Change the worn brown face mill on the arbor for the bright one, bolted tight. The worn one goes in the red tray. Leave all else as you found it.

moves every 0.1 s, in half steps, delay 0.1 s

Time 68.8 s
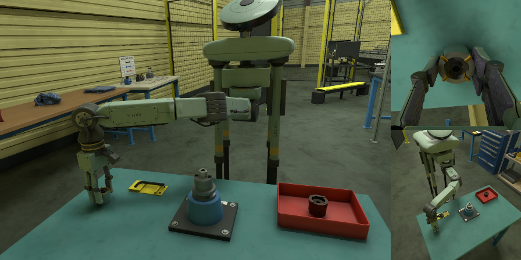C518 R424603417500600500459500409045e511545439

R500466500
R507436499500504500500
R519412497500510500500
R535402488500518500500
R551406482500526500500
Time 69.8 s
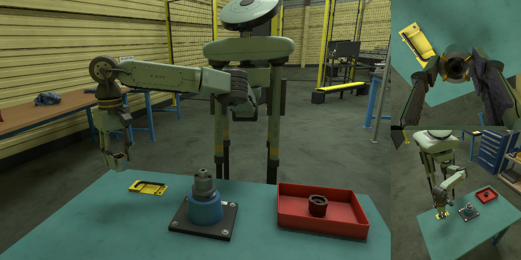C518 R448569409500600500423499436045e532529437

R602472466501554498500
R605476465500554500500e586506485
R605478465500556500500e586508489
R602482466501554498500
R605484465501554498500
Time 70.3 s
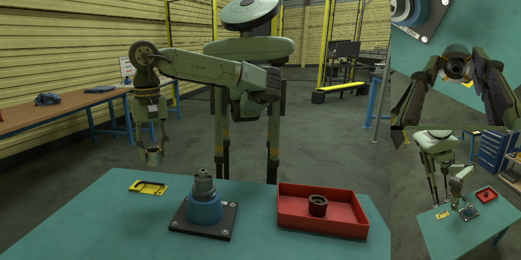C518 R476563400500600499402499481045e555530435

R602488466501554498500
R605490465501556498500
R590498469500548500500
R572508475500538500500
R545512486500524500500
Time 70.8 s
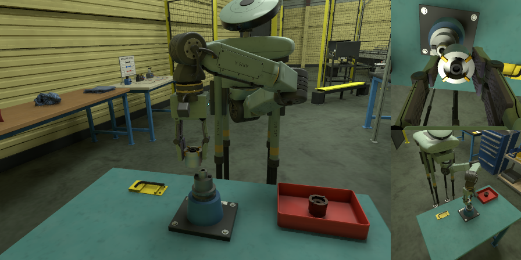C518 R500562392499600500403499524045e573533436

hold
R503500499
hold
hold
R500504500501502498500
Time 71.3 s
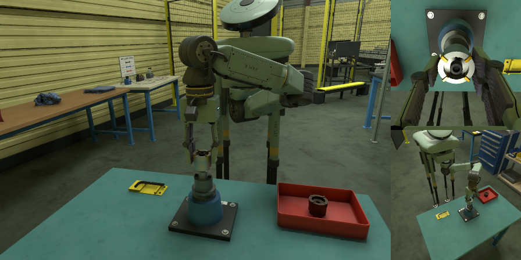C518 R502564392500600500404500529045e575534436

R498512499501504498500
R499514497
R500514500
R500512500
R500514500
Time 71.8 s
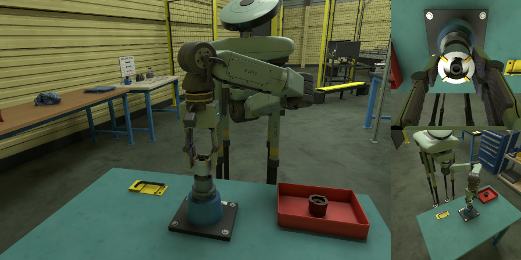C518 R502567391500600500405500531045e575535435

R500514500
R500514500
R500508500
hold
hold
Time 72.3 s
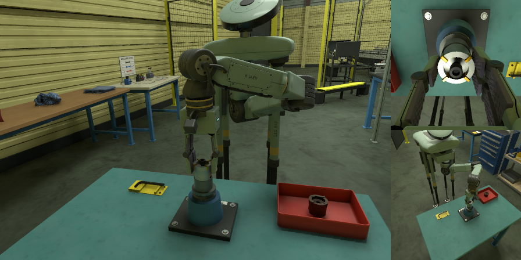C518 R502570391500600500405500530045e576537435

R500502500500500500510
hold
hold
hold
R502492501
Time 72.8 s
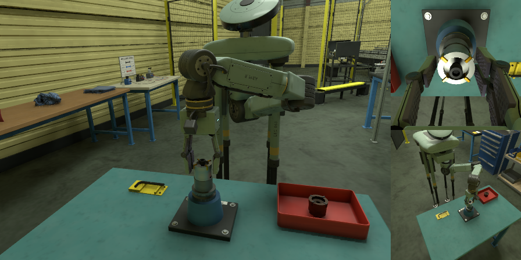C518 R502571391500600500405500530055e576537435

R502480501
R500470500
R500468500
R502476501
R502488501
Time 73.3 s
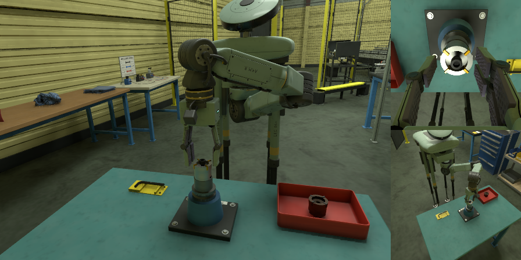C518 R503564391500600500405500530055e575534436

hold
hold
hold
R500500500500500500460
R500500500500500500460
R500500500500500500460
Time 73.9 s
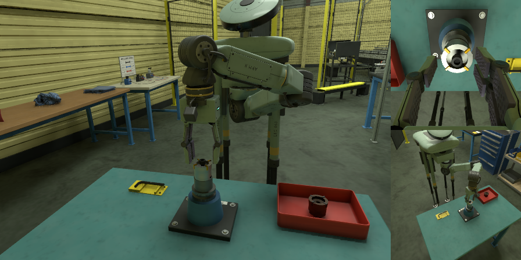C518 R503564391500600500405500530048e575534436

R500500500500500500462
hold
hold
hold
hold
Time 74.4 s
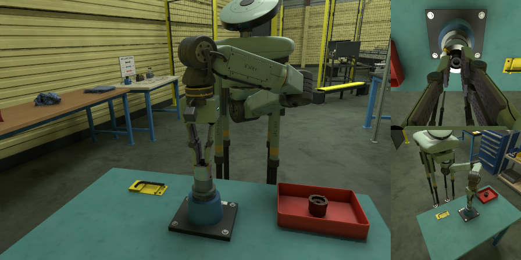C518 R502564392500600500405500531014e575534436

hold
R500500500500500500496
R500500500500522500500
R499502497500560500500
R499502497500590500500
R498502499500600500500e499496502
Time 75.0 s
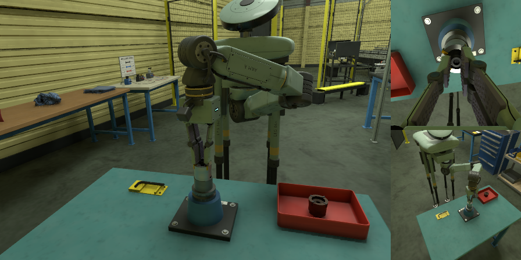C518 R502564391500600500423500563014e574535435

R498502499500602500500
R498502499500602500500
R498502499500604500500e500502500
R498502499500602500500
R498500499500580500500e500498500
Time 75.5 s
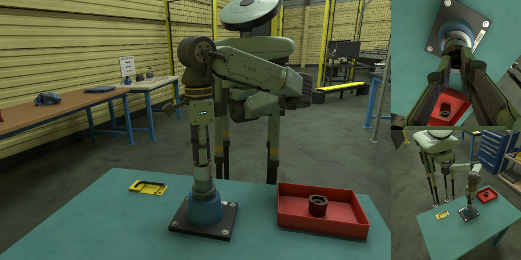C518 R502564391500600500505500600013e574535435

R498496499500540500500
R498494499
hold
hold
R498494499499498502510
hold
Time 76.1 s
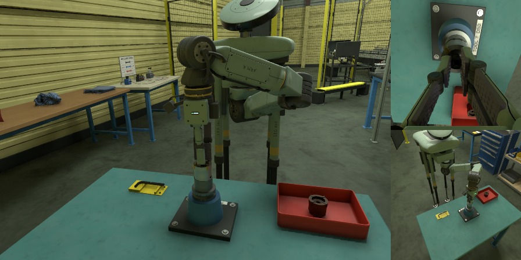C518 R502564391501600500523500597013e574535435

hold
hold
R499490504
R494472510498500499500
R478468528493502501500
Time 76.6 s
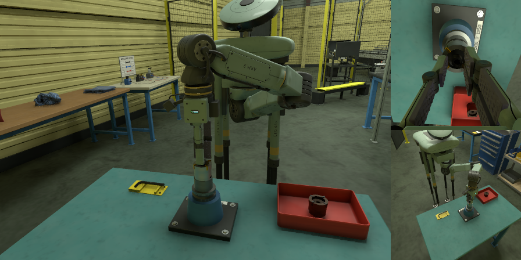C518 R502562392500600500522500598024e573533435

R459482553485502505500
R445500573483502506500
R437512580481504505500
R436518580480504507500
R437522580480504507500
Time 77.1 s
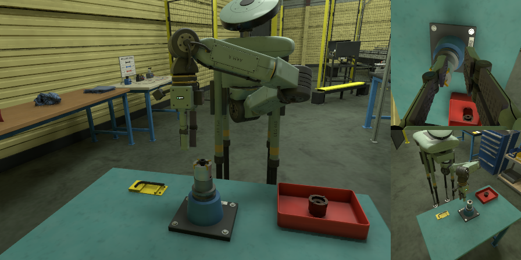C518 R489560407496599485524515596024e574530437

R440524579483504506500
R438530579483504506500
R439538577483504506500e461508489
R442546574483504506500e450524480
R445556568483502506500e447522483
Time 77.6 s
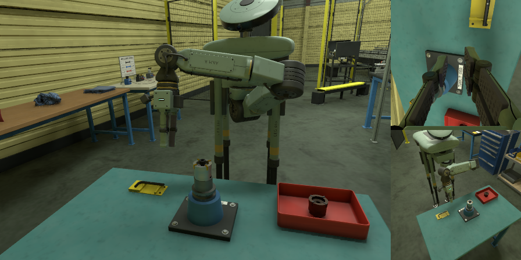C518 R473568428491594468526533591024e565530435

R451566558485502505500
R461578545488502504500
R468588530492502503500
R480584518495502502500
R488570508
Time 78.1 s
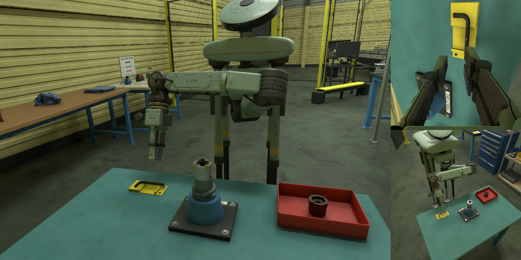C518 R462588440488590457526544586024e553533433

R495548502
R500520500
hold
hold
hold
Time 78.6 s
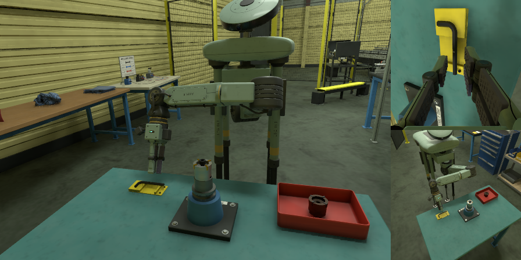C518 R461596441487589457526545585024e552536432

R497514490499500502493
R497528481
R497532481
R495528485
R496524490
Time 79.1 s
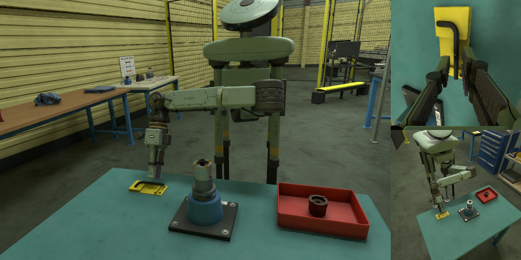C518 R460601437486589456526546585017e552539431

R496520490
R499514493
hold
hold
R500500500500500500483
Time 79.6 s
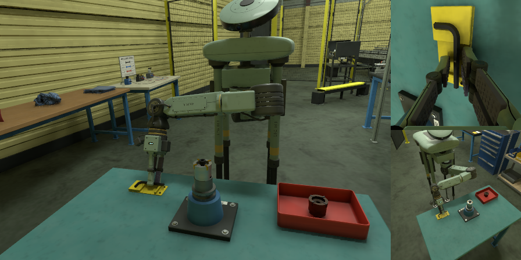C518 R460605436486589456526546585016e552540430

hold
hold
hold
hold
hold
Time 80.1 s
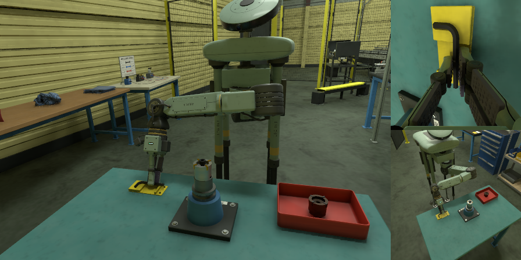C518 R460605436486589456526546585007e552540430

R500496500
R500480500
R500458500
R503430497501498503500
R509410493504494506500e524476510
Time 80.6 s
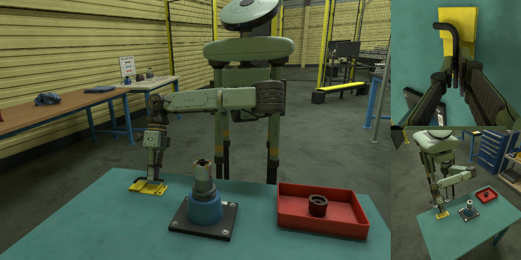C518 R460597435486589457525546585007e553537432

R518400488511488511500
R525400482517484516500
R537402472527476524500
R549410464534468529500
R561422456542460534500
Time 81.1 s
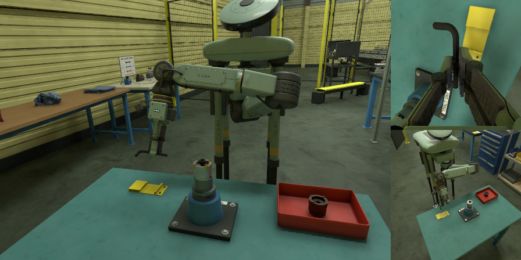C518 R468571430476593470502531595007e569535434

R568434450552456538500
R576448444560450537500
R580458441566448533500
R582466440572448529500
R585470439576450526500
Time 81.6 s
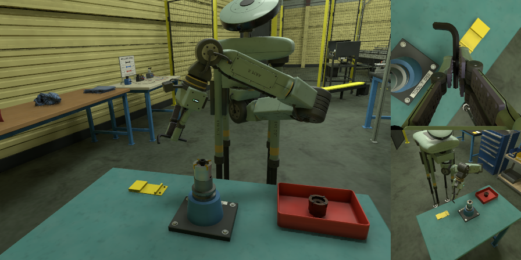C518 R488557416452588505459473587007e591550436

R588476436580452521500
R582482440579456517500
R567496451569466511500
R549508464552476506500
R523510481525488502500
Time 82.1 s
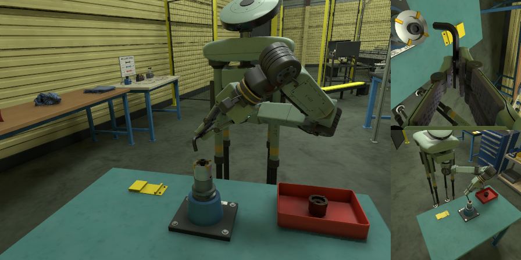C518 R507554403433566535444425535007e599561439

hold
hold
hold
R500500500
hold
R504510500502500501500
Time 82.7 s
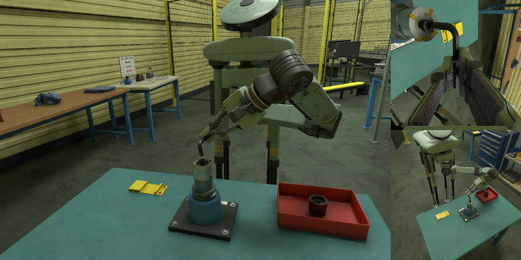C518 R508554402433565536443424531007e599562439

R507520499501500503500
R504520500
R500512500
R497504503e495508496
R494504504502502501500
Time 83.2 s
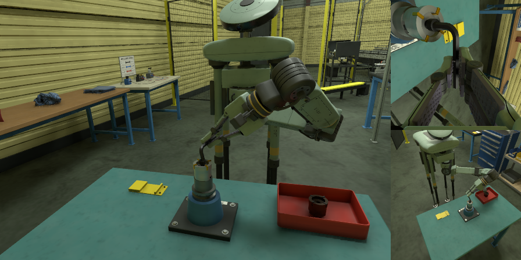C518 R509558402432564536444423531007e600565439

R497506501507502509500
R505504498513500520500
R508504497517500528500
R508504497516502526500
R508504497509506514500
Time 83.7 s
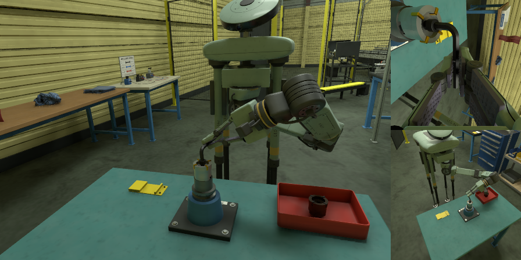C518 R510559401422548541458412523007e601576440

R506502496504512506500
R505502498500514500500
R505504498500514500500
R503504499
R500502500501504498500
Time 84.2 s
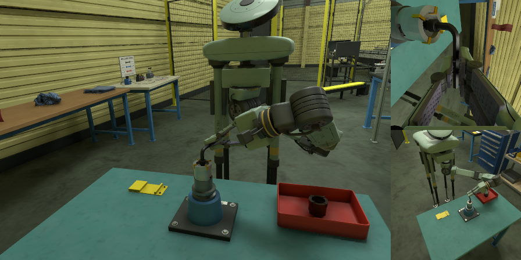C518 R511559400425544550464410526007e597576438

hold
hold
R502502501500500500511
hold
hold
